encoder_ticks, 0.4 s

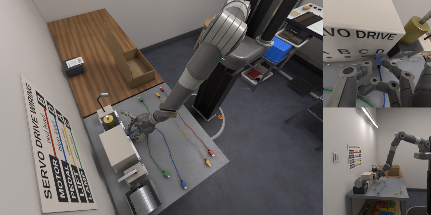R joints -29 69 -17 101 57 -33 86, 720 25 854, 66 -34 -67, -27 -94 21, 11, tips 0 -12 174, 30 126 155, 0 22 178, -30 -25 119. Torso joints 912. Camera 800 399 1669, -33 -42 -84, -80 61 1
1716,2828,1849,3201,2691,1676,3024,11,0,-12,174,30,126,155,0,22,178,-30,-25,119,912

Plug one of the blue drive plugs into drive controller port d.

1664,2856,1802,3172,2784,1709,2940,0,0,2,167,30,126,155,0,0,170,-30,-25,119,912
